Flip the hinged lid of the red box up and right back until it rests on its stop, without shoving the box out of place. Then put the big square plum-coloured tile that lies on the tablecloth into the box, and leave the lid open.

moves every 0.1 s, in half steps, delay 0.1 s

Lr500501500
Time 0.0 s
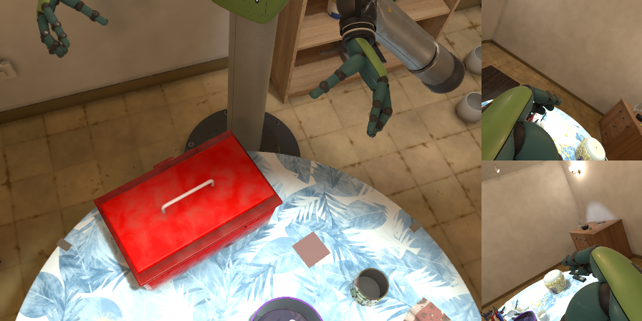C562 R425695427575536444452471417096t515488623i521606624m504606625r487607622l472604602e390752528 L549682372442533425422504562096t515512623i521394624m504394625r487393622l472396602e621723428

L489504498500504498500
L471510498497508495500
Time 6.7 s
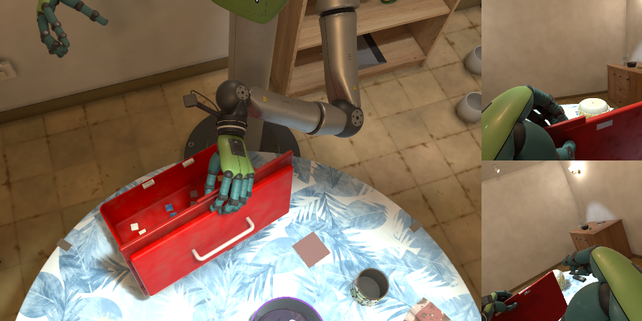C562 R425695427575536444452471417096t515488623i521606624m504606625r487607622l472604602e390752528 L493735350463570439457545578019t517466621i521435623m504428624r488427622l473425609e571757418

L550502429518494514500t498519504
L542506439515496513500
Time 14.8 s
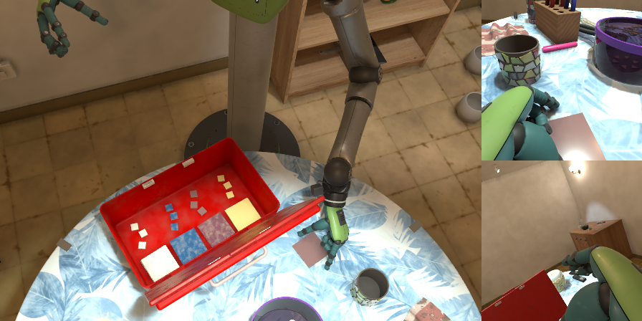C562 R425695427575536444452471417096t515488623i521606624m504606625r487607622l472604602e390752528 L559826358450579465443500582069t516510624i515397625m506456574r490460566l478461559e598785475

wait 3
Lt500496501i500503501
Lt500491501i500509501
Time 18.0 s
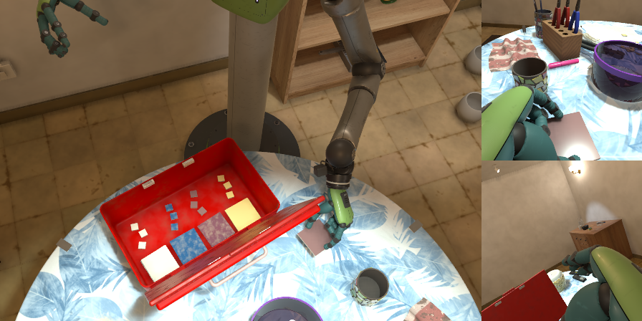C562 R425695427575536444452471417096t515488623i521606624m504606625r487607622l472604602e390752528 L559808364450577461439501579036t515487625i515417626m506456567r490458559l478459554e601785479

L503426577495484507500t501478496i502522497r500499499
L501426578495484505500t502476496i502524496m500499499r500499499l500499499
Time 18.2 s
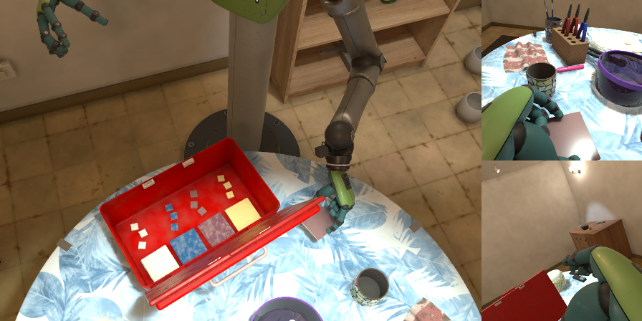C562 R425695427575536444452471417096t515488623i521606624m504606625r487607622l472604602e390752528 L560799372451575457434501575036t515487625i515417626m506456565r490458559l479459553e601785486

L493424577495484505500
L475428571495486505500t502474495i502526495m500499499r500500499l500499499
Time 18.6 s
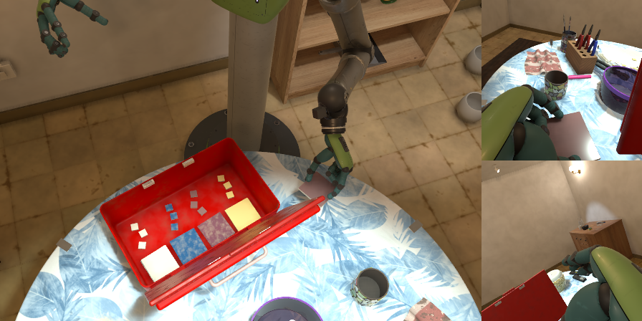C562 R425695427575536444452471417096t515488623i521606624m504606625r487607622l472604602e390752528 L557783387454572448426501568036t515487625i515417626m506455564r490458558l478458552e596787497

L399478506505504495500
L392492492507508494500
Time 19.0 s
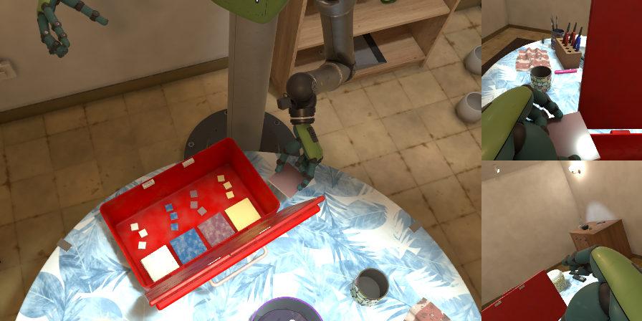C562 R425695427575536444452471417096t515488623i521606624m504606625r487607622l472604602e390752528 L535779388455576452428501569036t515487625i515417626m506455564r490457556l478458551e583792487

L390498484508510492500e452496412
L394500483506508492500e444492422
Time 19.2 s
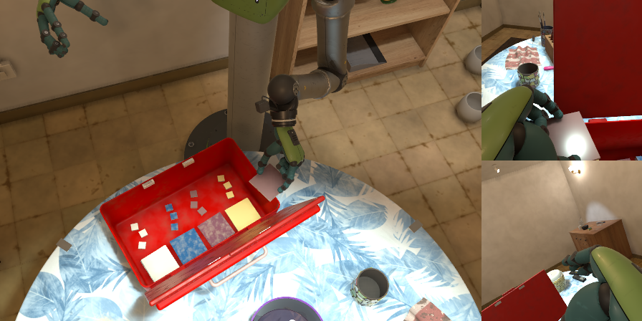C562 R425695427575536444452471417096t515488623i521606624m504606625r487607622l472604602e390752528 L523779387456579456431501572036t515487625i515417626m506455564r490457556l478458551e575793479

L393502481506510492500e442488425
L395510479508510492500e449482427
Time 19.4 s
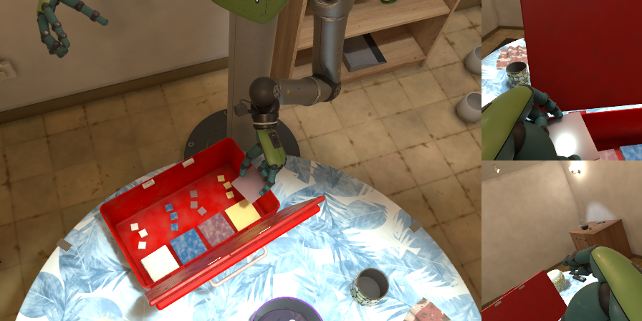C562 R425695427575536444452471417096t515488623i521606624m504606625r487607622l472604602e390752528 L511779385457581460433501574036t515487625i515417626m506455564r490457556l478458551e570793470

L414532472509510494500e461484445
L429554467509510494500e475486461
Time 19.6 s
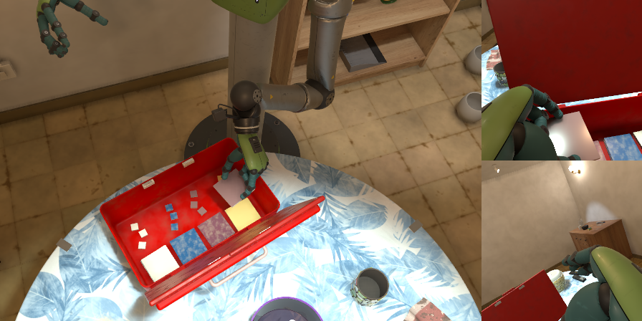C562 R425695427575536444452471417096t515488623i521606624m504606625r487607622l472604602e390752528 L501781383459583463435501576036t515487625i515417626m506455564r490457556l478458551e564791462

L457574463507508494500e493492479
L483586459505506495500e507498494
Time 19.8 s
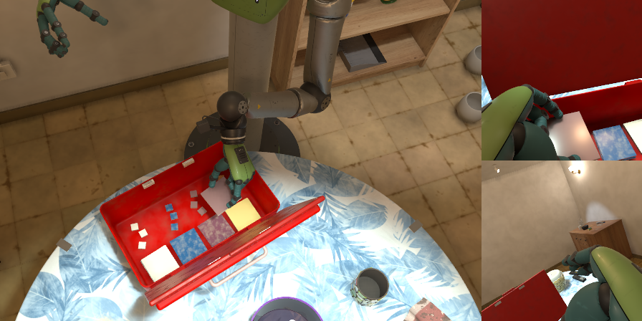C562 R425695427575536444452471417096t515488623i521606624m504606625r487607622l472604602e390752528 L494788379460586468438501579036t515487625i515417626m506455564r490457556l478458551e560789457

L497592460503506497500e513500501
L500592463503506497500e513500501
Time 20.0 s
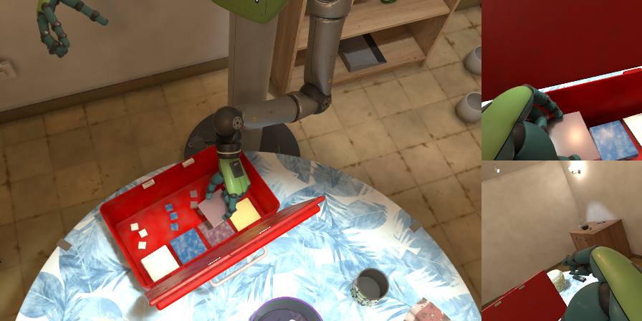C562 R425695427575536444452471417096t515488623i521606624m504606625r487607622l472604602e390752528 L492797375461587470440501580036t515487625i515417626m506455564r490457556l478458551e561789456

L502588471503504497500e509500502
L501578479502504498500
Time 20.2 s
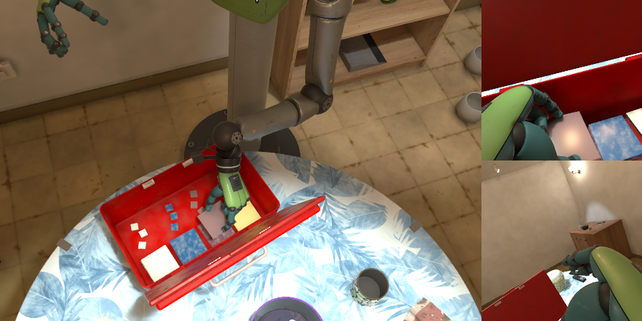C562 R425695427575536444452471417096t515488623i521606624m504606625r487607622l472604602e390752528 L492807371462588472442500581036t515487625i515417626m506455564r490457556l478458551e562789456

L504562489
L503544495500500500500
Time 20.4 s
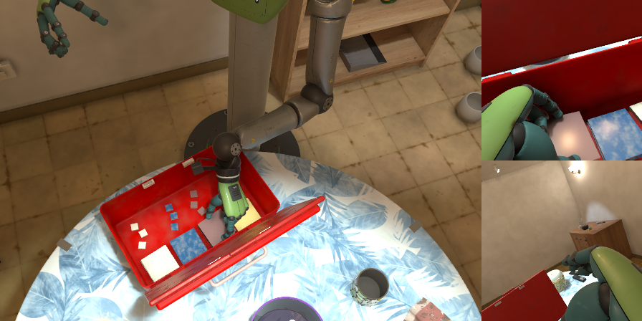C562 R425695427575536444452471417096t515488623i521606624m504606625r487607622l472604602e390752528 L492814370462588473442500582036t515487625i515417626m506455564r490457556l478458551e562789456

L502524500
hold
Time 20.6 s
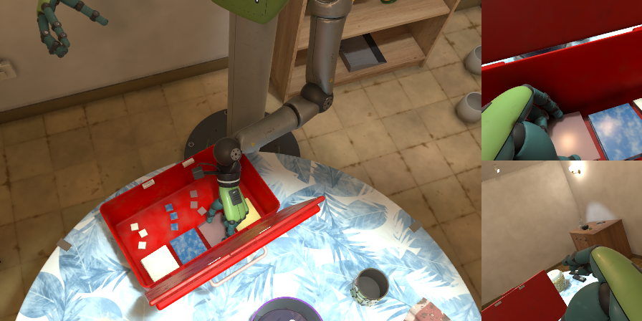C562 R425695427575536444452471417096t515488623i521606624m504606625r487607622l472604602e390752528 L492819369462588473443500582036t515487625i515417626m506455564r490457556l478458551e562789457

hold
hold
L500502500
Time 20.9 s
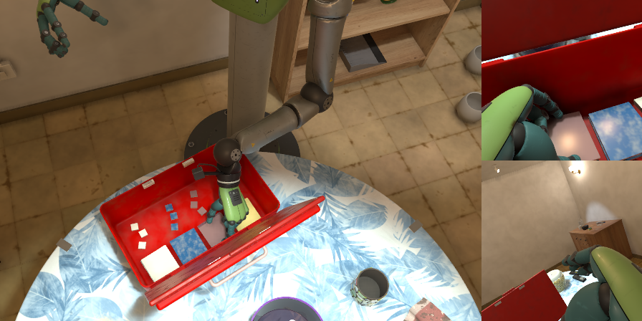C562 R425695427575536444452471417096t515488623i521606624m504606625r487607622l472604602e390752528 L493820369462588473442500582036t515487625i515417626m506455564r490457556l478458551e562789457

L500506500
L500510498
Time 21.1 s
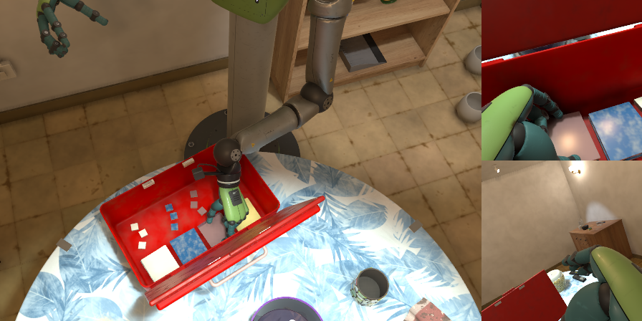C562 R425695427575536444452471417096t515488623i521606624m504606625r487607622l472604602e390752528 L493820369462588473442500582036t515487625i515417626m506455564r490457556l478458551e562789458

L500510498500500502500
L500510498
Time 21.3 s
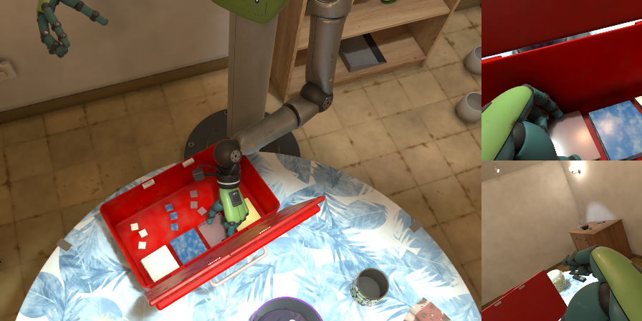C562 R425695427575536444452471417096t515488623i521606624m504606625r487607622l472604602e390752528 L493821369462588473442500582036t515487625i515417626m506455564r490457556l478458551e562789458

L500510500
L500500500
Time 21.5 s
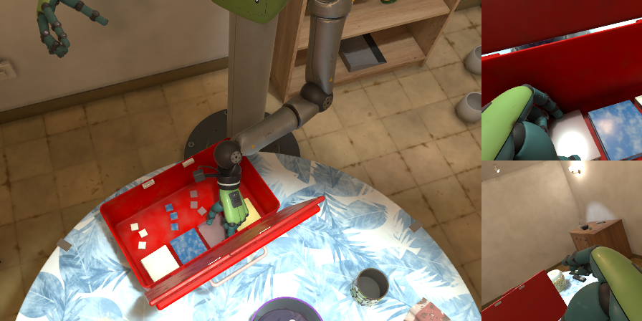C562 R425695427575536444452471417096t515488623i521606624m504606625r487607622l472604602e390752528 L492822369461588473442500582036t515487625i515417626m506455564r490457556l478458551e562789458

hold
hold
hold
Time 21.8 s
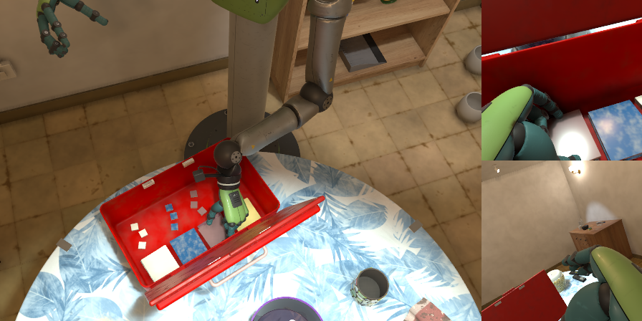C562 R425695427575536444452471417096t515488623i521606624m504606625r487607622l472604602e390752528 L493822369461588473442500582036t515487625i515417626m506455564r490457556l478458551e562789458

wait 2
Lm500500499
Lt501476496i502525496m500500501r500501501
L500500502500498498500t500487498i501514498m500501505r500502503l500500502
L500498502t500504500i501498500m500502508r500501505l501503505
L500492500t500502500i501500500m500500506r500502508l501502504
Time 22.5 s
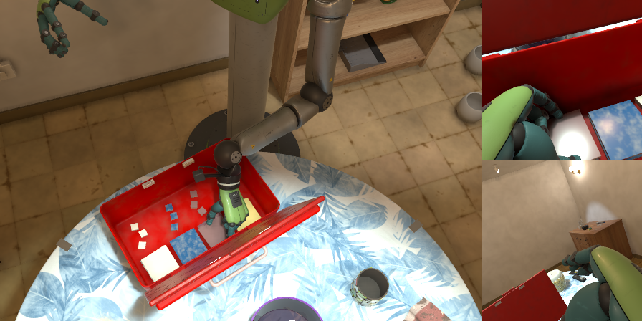C562 R425695427575536444452471417096t515488623i521606624m504606625r487607622l472604602e390752528 L493822369462588473442500581036t515487625i514417625m506456565r490458557l478458552e562789458

L500478500t500509500i501494500m500500506
L500460502t500511500i500490500r500501505l500500502
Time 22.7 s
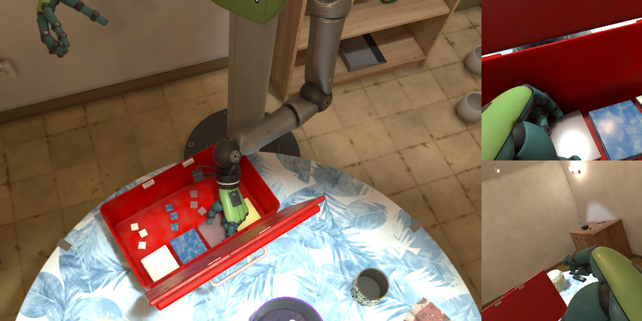C562 R425695427575536444452471417096t515488623i521606624m504606625r487607622l472604602e390752528 L493821369462588472442500581037t515488625i515417625m506457570r490459561l478461555e561789458

L500436502r500500502
L500416500l500500502
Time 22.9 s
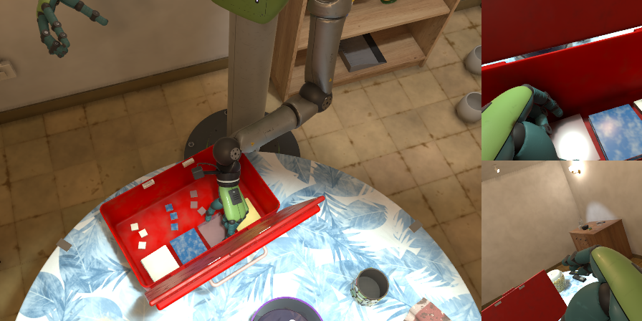C562 R425695427575536444452471417096t515488623i521606624m504606625r487607622l472604602e390752528 L493819369462588472442500581043t515493625i515414626m506456573r490460565l479461556e561789458

L498402500l500500502e491488469
L500398502
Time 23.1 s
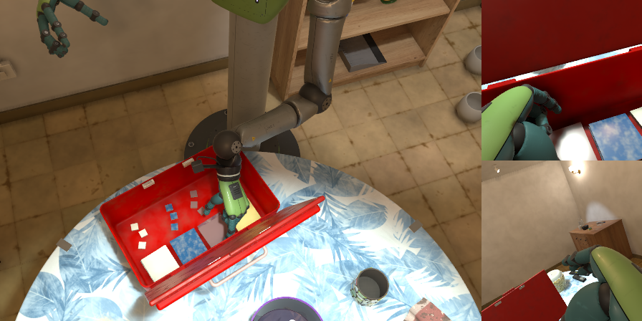C562 R425695427575536444452471417096t515488623i521606624m504606625r487607622l472604602e390752528 L493808369462588472442501581052t515499625i515407626m506456574r490460566l478461558e560789456

L506394507500500502500
L514398515499498504500l501500501
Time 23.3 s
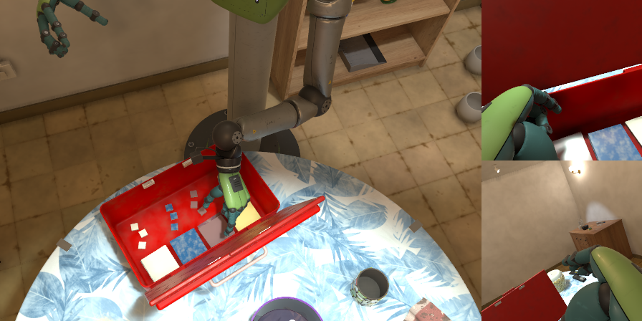C562 R425695427575536444452471417096t515488623i521606624m504606625r487607622l472604602e390752528 L493797369462588472442501581053t515499625i515407625m506456574r490460566l478461559e559787452

L531404528495494505500e506494488
L546416539492490508500e521502501
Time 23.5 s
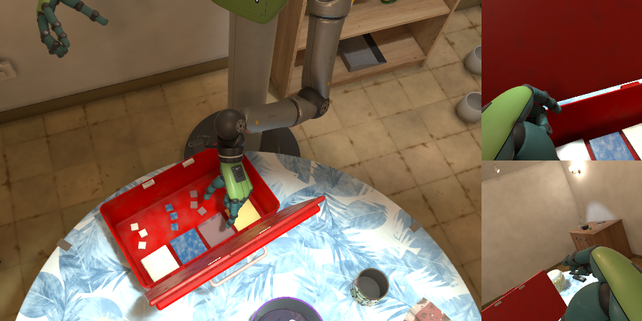C562 R425695427575536444452471417096t515488623i521606624m504606625r487607622l472604602e390752528 L494786371461588472441500581053t515499625i515407625m506456574r490460566l478461559e558786450

L559436552489488513500e534512525
L569452560487486515500e544518541
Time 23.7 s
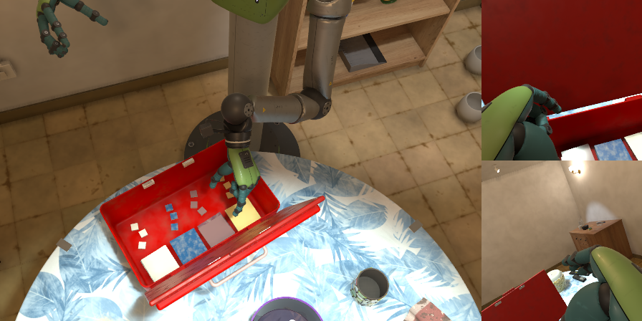C562 R425695427575536444452471417096t515488623i521606624m504606625r487607622l472604602e390752528 L499776375459585467438501579053t515499625i515407625m506456574r490460566l479461560e560786450

L571464560489486515500e548518549
L564470555489488513500e545514547
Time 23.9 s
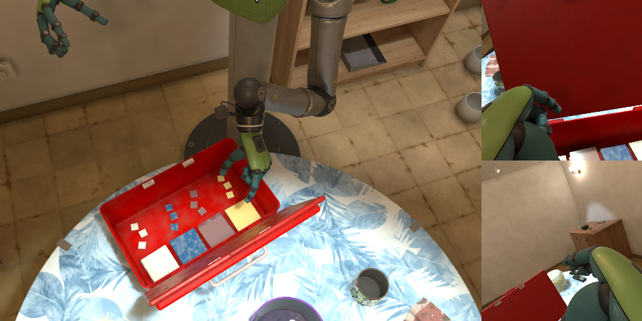C562 R425695427575536444452471417096t515488623i521606624m504606625r487607622l472604602e390752528 L506771381456581461434501575053t515499625i515407625m506456574r490460566l479461560e565788454

L548478542492490508500
L533486529493494506500
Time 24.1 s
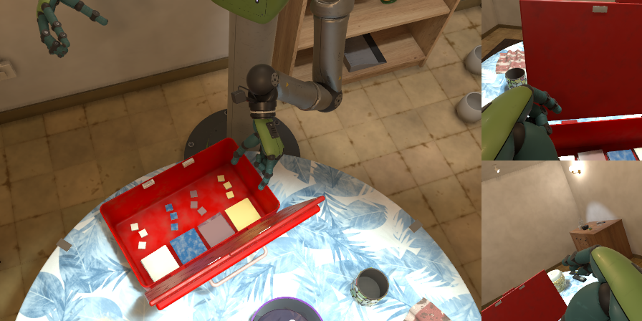C562 R425695427575536444452471417096t515488623i521606624m504606625r487607622l472604602e390752528 L513767387454577456431500572053t515499625i515407625m506456574r490460566l479461560e570790460

L518494514497496503500
L505498505
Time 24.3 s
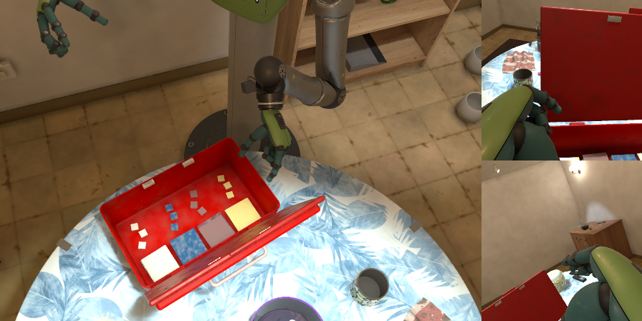C562 R425695427575536444452471417096t515488623i521606624m504606625r487607622l472604602e390752528 L517765390453575453429500571053t515499625i515407625m506456574r490460566l479461560e572790463

hold
hold
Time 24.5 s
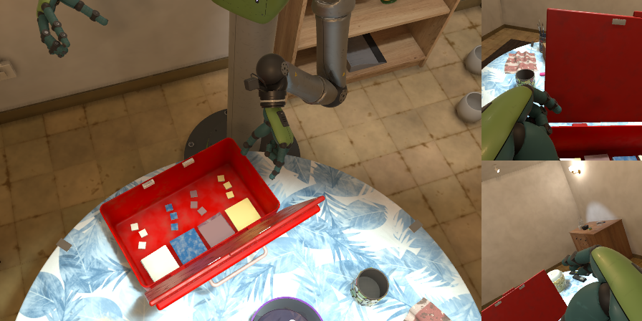C562 R425695427575536444452471417096t515488623i521606624m504606625r487607622l472604602e390752528 L518765391454574452428500570053t515499625i515407625m506456574r490460566l479461560e573790463

hold
L500500500
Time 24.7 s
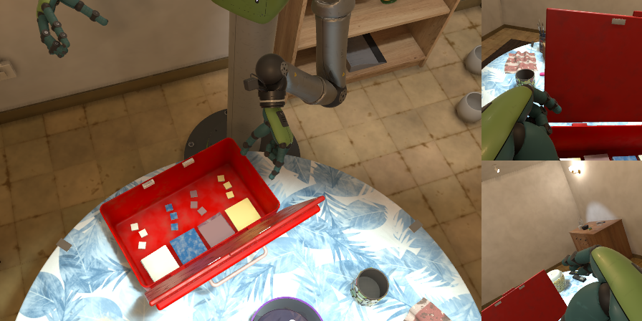C562 R425695427575536444452471417096t515488623i521606624m504606625r487607622l472604602e390752528 L518765391454575452428500570053t515499625i515407625m506456574r490460566l479461560e572790463

hold
hold
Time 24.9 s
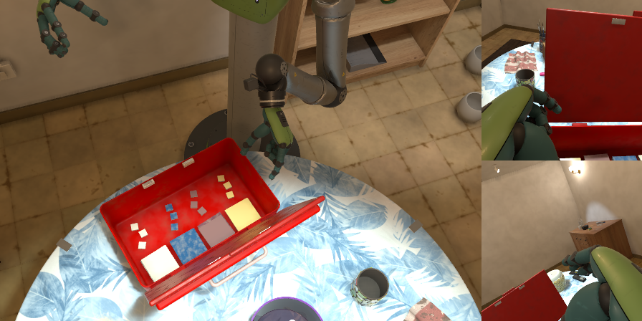C562 R425695427575536444452471417096t515488623i521606624m504606625r487607622l472604602e390752528 L518765391454575452428500570053t515499625i515407625m506456574r490460566l479461560e572790463

hold
hold
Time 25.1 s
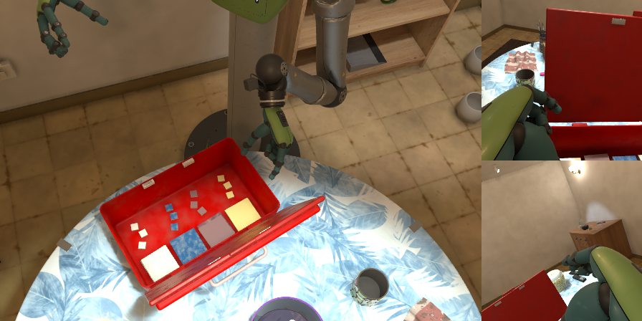C562 R425695427575536444452471417096t515488623i521606624m504606625r487607622l472604602e390752528 L518765391454575452428500570053t515499625i515407625m506456574r490460566l479461560e572790463

hold
hold
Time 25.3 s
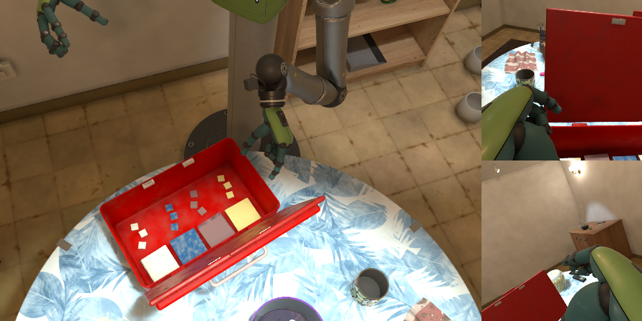C562 R425695427575536444452471417096t515488623i521606624m504606625r487607622l472604602e390752528 L518765391454575452428500570053t515499625i515407625m506456574r490460566l479461560e572790463

done
